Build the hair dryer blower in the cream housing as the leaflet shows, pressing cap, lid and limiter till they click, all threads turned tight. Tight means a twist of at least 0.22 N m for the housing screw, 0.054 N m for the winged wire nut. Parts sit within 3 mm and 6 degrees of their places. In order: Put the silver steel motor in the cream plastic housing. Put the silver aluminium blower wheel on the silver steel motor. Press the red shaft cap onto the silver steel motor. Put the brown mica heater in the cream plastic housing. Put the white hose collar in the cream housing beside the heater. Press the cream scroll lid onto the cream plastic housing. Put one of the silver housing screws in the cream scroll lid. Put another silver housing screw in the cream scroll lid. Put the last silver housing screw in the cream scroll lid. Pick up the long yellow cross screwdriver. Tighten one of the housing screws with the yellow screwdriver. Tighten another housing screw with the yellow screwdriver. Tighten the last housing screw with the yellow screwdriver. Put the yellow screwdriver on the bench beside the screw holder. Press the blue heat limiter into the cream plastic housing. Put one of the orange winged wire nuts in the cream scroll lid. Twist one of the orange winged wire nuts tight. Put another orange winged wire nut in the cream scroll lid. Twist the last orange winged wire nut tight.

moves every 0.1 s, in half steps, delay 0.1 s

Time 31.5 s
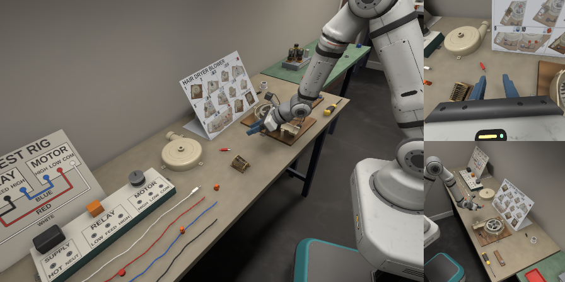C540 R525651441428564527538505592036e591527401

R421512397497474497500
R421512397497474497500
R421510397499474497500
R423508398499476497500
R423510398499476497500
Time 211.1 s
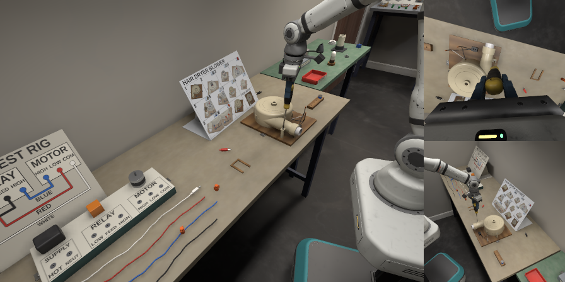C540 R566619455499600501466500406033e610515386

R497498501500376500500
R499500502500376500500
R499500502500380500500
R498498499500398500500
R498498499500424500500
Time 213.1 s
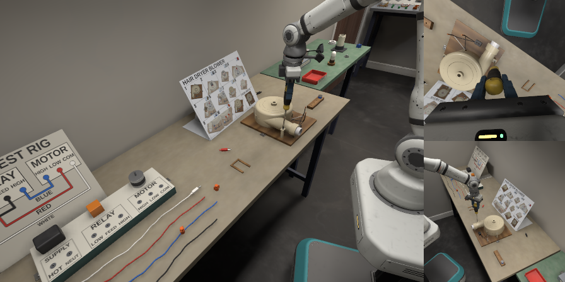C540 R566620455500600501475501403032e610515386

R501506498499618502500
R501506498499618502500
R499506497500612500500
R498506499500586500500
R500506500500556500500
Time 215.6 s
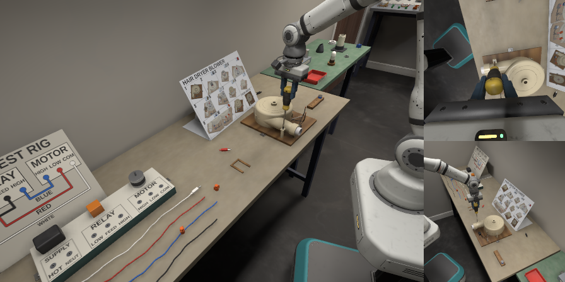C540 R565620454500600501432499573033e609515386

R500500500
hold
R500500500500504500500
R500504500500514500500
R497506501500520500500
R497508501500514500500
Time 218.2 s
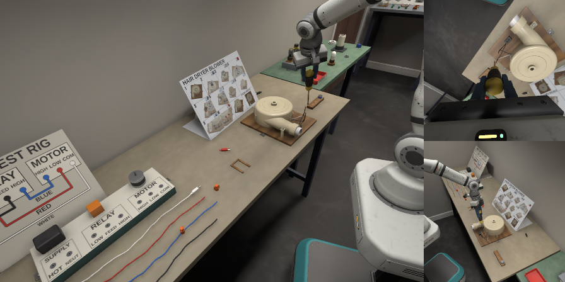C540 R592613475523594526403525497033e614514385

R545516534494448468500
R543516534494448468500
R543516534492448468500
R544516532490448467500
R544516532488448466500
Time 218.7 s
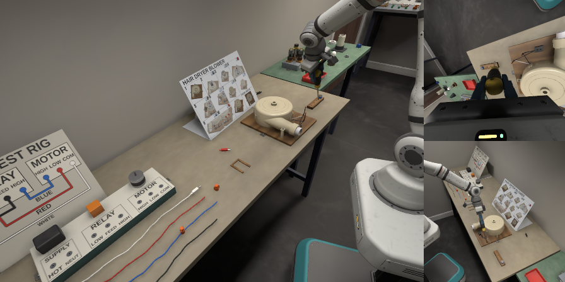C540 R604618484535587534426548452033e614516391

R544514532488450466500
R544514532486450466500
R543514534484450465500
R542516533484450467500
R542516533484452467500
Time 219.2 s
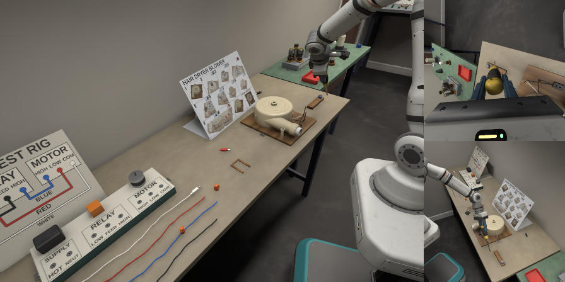C540 R615622492543580542473556421033e614518397

R542516531482452466500
R542518531481452464500
R542520531481452464500
R538520530480454466500
R538522530478454465500
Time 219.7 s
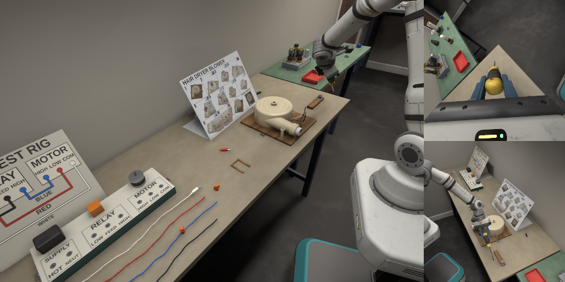C540 R626627501547574548526541412033e616521404

R538524532478454465500
R540530531477456467500
R540542531477460469500
R540554531477466473500
R530558523482480483500
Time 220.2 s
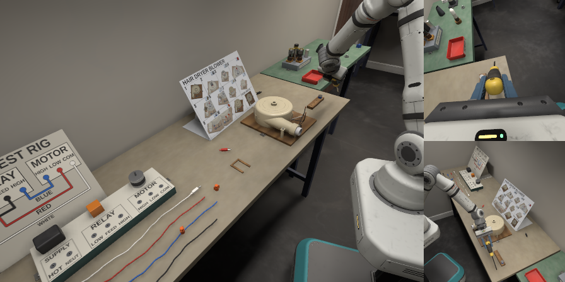C540 R637636509549570552566509426033e618526413

R517550512492494493500
R505530504
R502510501500500500500
hold
hold
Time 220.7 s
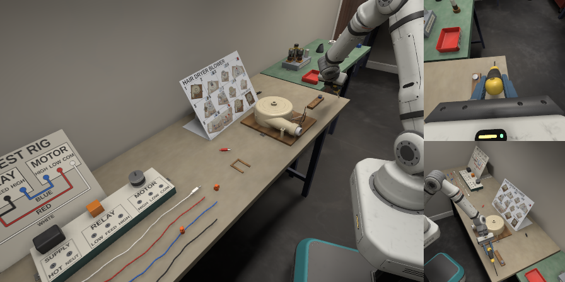C540 R640645511549571550571501429032e619532422

R498506499500500500507
R497516497
R491524490
R482530483501500498500
R475546475
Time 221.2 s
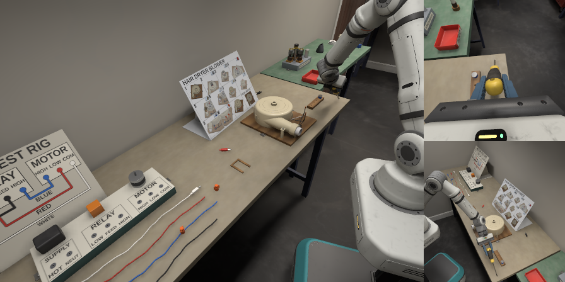C540 R639648510549571550571501429033e619533423

R472560471
R474568472
R476570477
R480568483
R487562487
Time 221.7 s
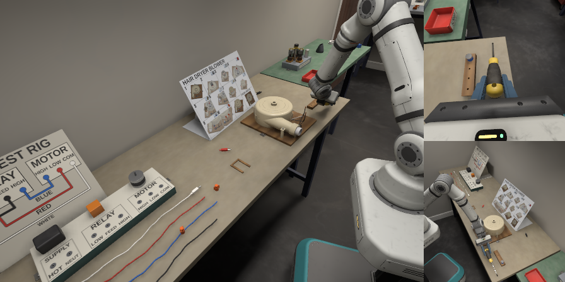C540 R632664503550570550570500429032e613540429

R492546493
R497530497499500502522
R498514499
hold
hold
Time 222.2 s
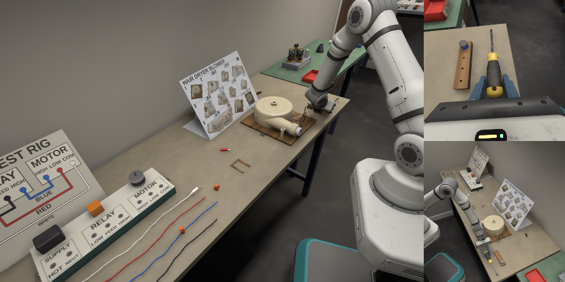C540 R631673502550571550570501429041e610547435

hold
hold
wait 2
R499472497
R498446495502502501500
R504438501508518507500
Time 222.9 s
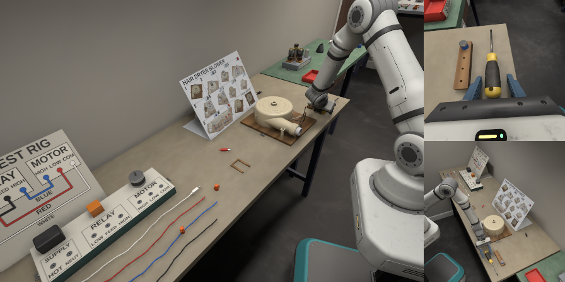C540 R631672502550571550571501429054e611546433

R513452511516536516497
R516472516518548521500
R515486511520554522500
R513494506519556524497
R512496508519556524500
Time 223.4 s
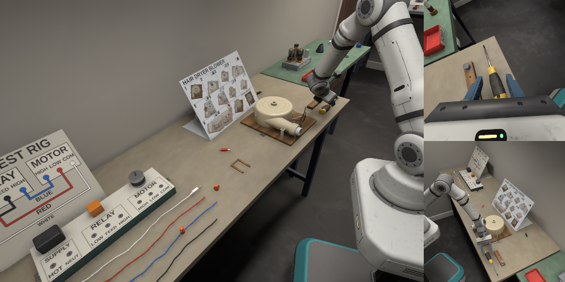C540 R633661504555572543544519412051e612541429

R510498508519556524497
R511500506518554523500
R511500506518554523497
R510500508518556523500
R508500507517556525497
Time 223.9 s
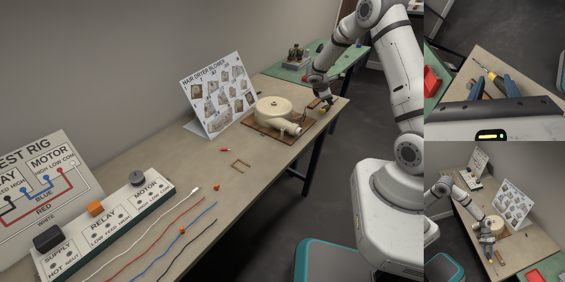C540 R636661506556578527491539408042e614543432

R506500506515556524500
R508500507515556524497
R506502508513556523500
R506502508513556523497
R506502508512556525500
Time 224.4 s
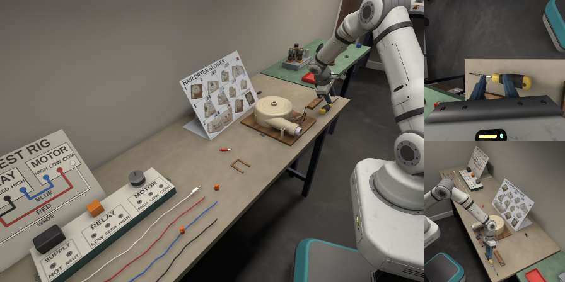C540 R638661508548587511439542433036e618545434

R506502508512556525500
R506504508511556525500
R504504508508556526500
R504502508508556526500
R503500510506556525500
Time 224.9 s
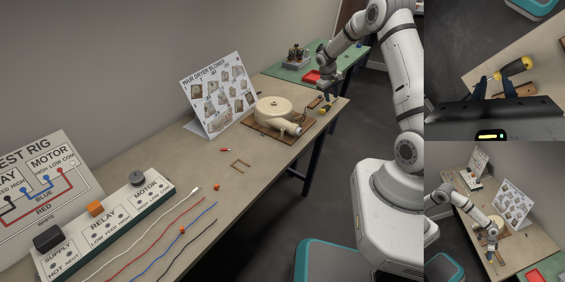C540 R639662510530595500407530477033e625548437

R501502509504556527500
R502504511503556528500
R502502511503556528500
R502500511501556528500
R500500513500556530500
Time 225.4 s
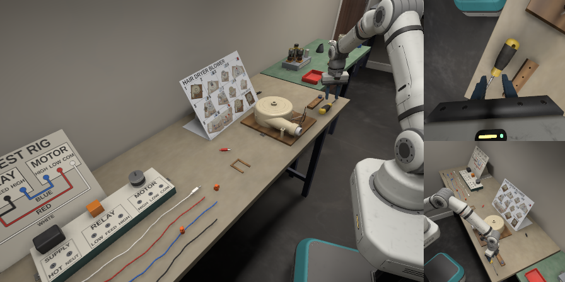C540 R640662513505600495404506528033e633551439

R500502513499556529500
R502500513496554530500
R502500513495554532500
R501500515495554532500
R499500515493554533500
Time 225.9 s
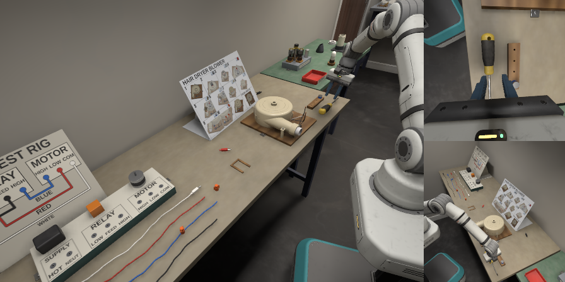C540 R640662516476597498431484571033e642554441

R499498515491552533500
R501498517490550535500
R501500517490550537500
R502500518487550538500
R501498517485550537500
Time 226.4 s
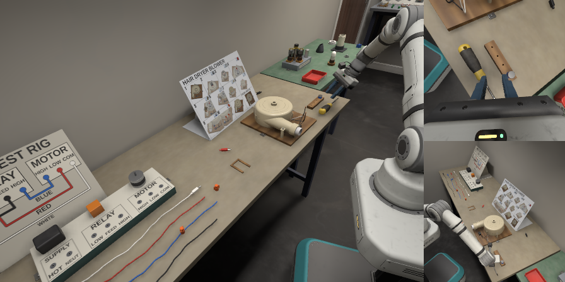C540 R640662521449585509477477595033e651559442

R500498519485548537500
R500498519485546537500
R501502522487542538500
R500504523488538536500
R494512525491528527500
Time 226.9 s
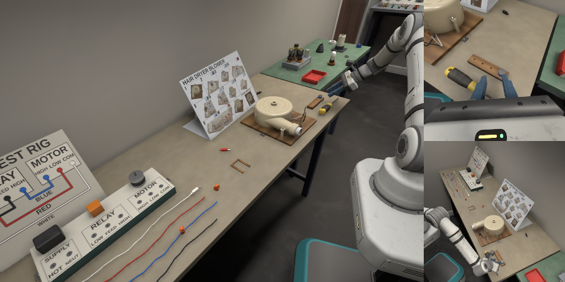C540 R641662526429566525525490596033e658565443

R488516523494518517500
R489512515497508509500
hold
R500500500
hold
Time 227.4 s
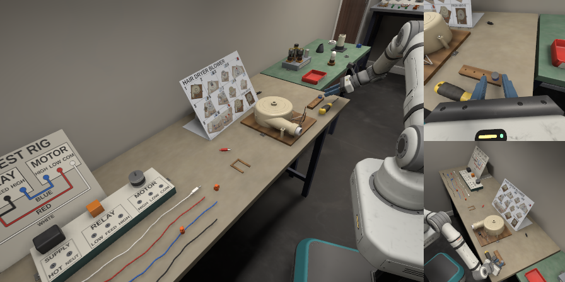C540 R639664530424557532539500592033e660570445

R497502501
R485512507
R472522514
R470526515
R477518511
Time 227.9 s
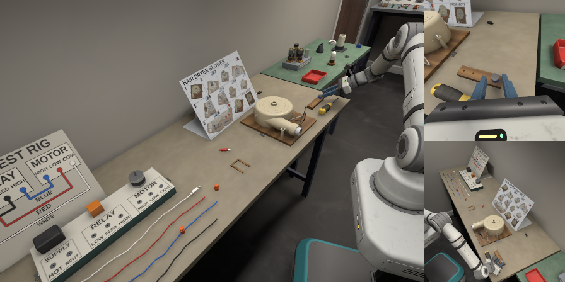C540 R636667531424557532539500592033e658572446

R488508504
hold
hold
R500500500501500498467
hold
R500500500
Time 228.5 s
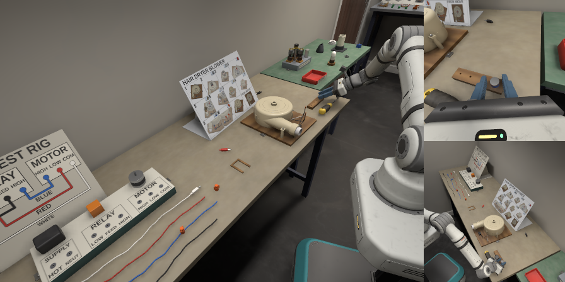C540 R633669533425557532539500592033e656574447

hold
hold
hold
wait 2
R500482500
R499460497
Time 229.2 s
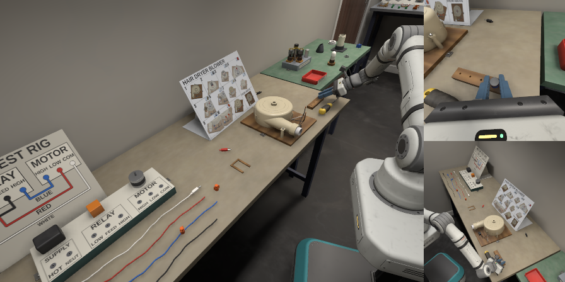C540 R633669533425557532539500592019e656574447

R490434486
R479422470
R462430449
R448450429
R437470417
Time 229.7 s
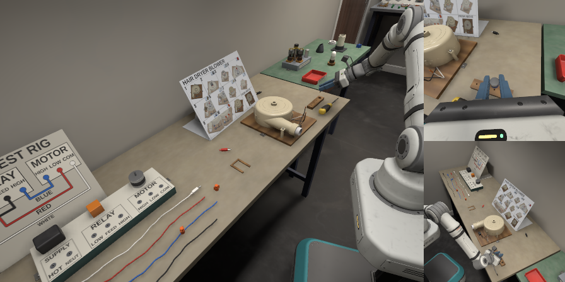C540 R628653525425558533540499592019e653559441

R434482414
R435490412
R435494412
R437498413500500500500
R434500414
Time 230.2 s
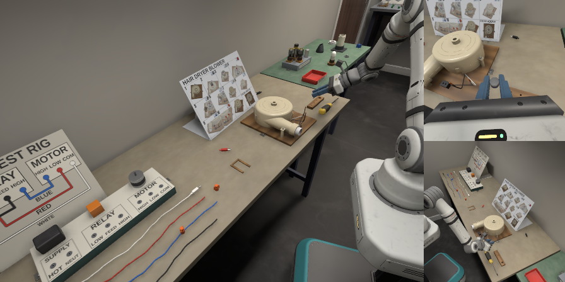C540 R611649503425558533540499592019e644542430

R434502414
R434504414
R437508413
R438514416500498500500
R444528424
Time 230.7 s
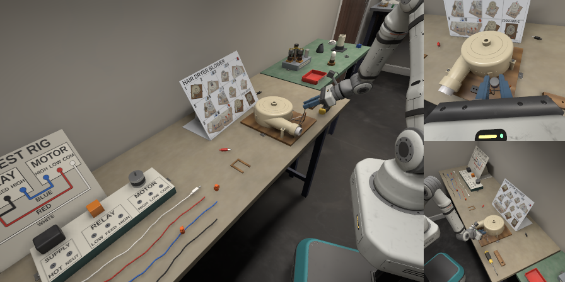C540 R594651480425558533540499592019e635533423

R454540438
R471548461500500500500
R485544482
R496528494
hold
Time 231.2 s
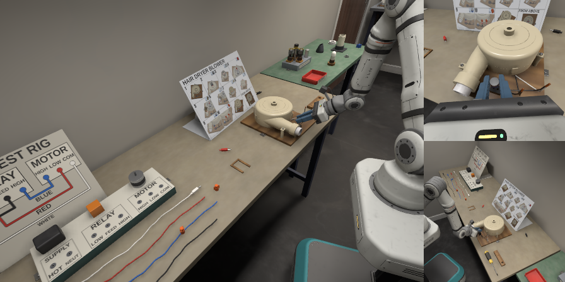C540 R585661469425558533539499592019e629536427

hold
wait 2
R502502501
R506504502
R506508502498500499500
R502510501
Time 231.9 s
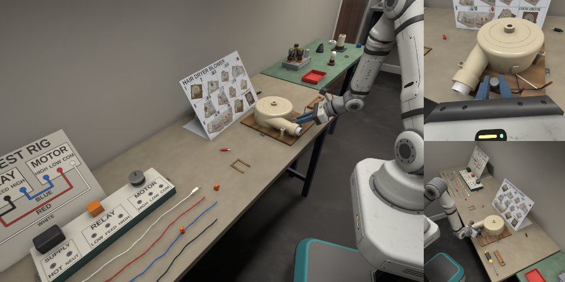C540 R585662469425558533539499592019e629538428

R500512500
R500512500
R500512500
R500512500500500500500
R500510500
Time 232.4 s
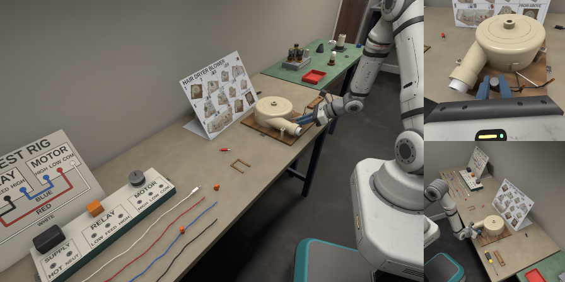C540 R586665469425558532539499592019e629540430

R500500500500500500500
hold
hold
hold
hold
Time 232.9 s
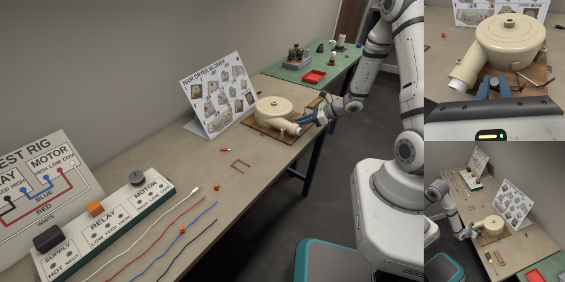C540 R586665469425558532539499592019e629540430

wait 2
R500502500
R500504500
R500506500
R500510500
R500516500
R500518500
R500518500497500497500
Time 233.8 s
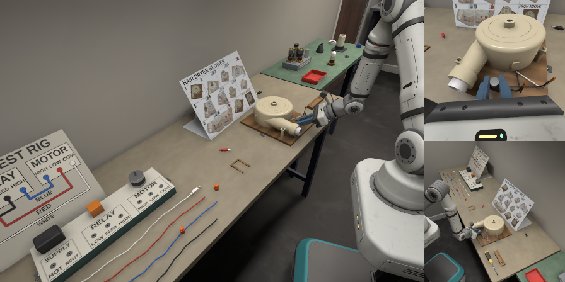C540 R586665469424557533539499592019e630541431

R500514500
hold
hold
R500508500499500497510
R500502500499500496509
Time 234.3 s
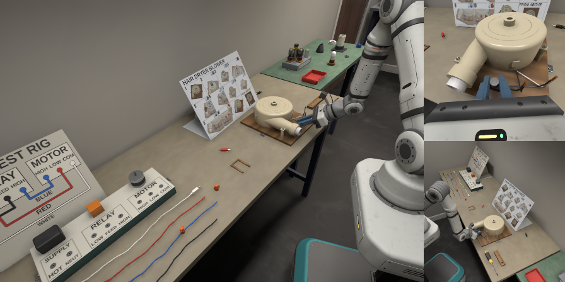C540 R586666469424557532539500592019e630542432

R500500500
hold
hold
hold
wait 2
R498472499
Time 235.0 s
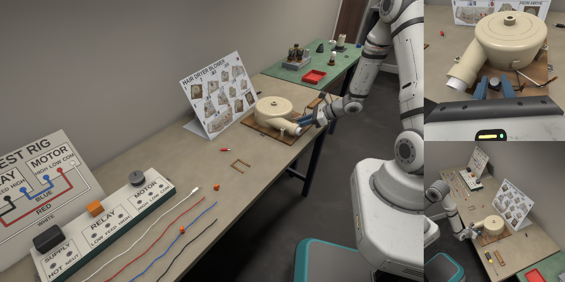C540 R586666469425558532539499592028e629541431

R492442499504498499500
R467416493515484499500
R441410486527470496507
R427418484532458492500
R429432480535450489500
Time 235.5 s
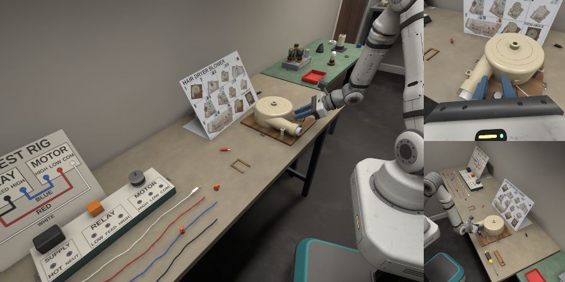C540 R579651468423556530529489595030e626530420

R434446477534448486500
R436456476534448486500
R435464474534446488500
R436470472534446488500
R434476469532446488500
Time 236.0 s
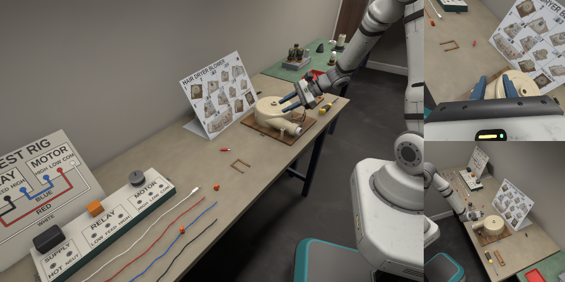C540 R561637462420559511482459589035e618523408

R436480465532446488500
R436484464532446488500
R437488462532446488500
R438490460531444489500
R438494458531444489500
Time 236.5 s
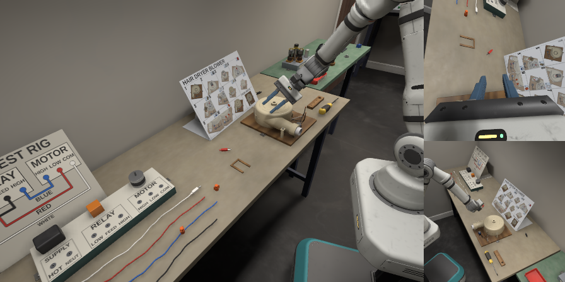C540 R544632453427568492439442554035e610521402

R441498457531446489500
R441500455530446491500
R443500451530444491500
R445504452530444491500
R447506450530444491500
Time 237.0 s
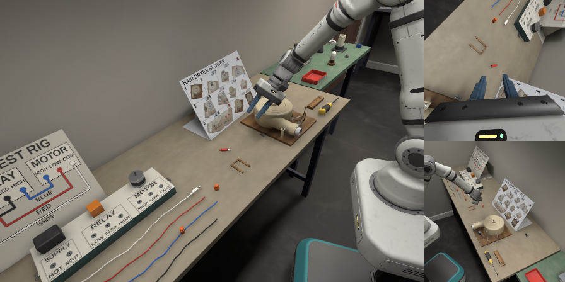C540 R528632442442579479419441501035e601521398

R448506448528444493500
R450508447528444493500
R451512445528442493500
R453514446528442493500
R454516444527444494500
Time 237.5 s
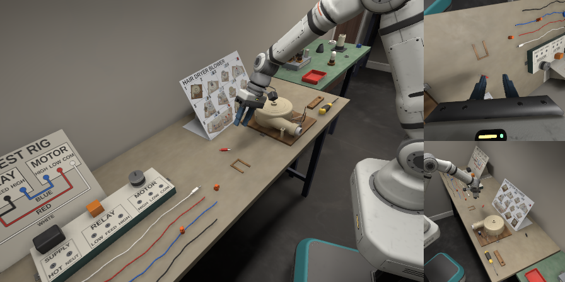C540 R515634428460589476430454446035e591523393

R456520443527444494500
R459524442527442494500
R460528444526442492500
R464532443524442491500
R466538444524442491500
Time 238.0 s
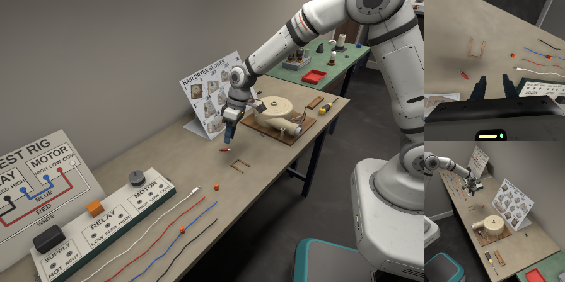C540 R503639413477596483467476409035e580526386

R468544445524442491500
R469550443522440491500
R469556441520442490500
R472564440516448491500
R476570441512458489500
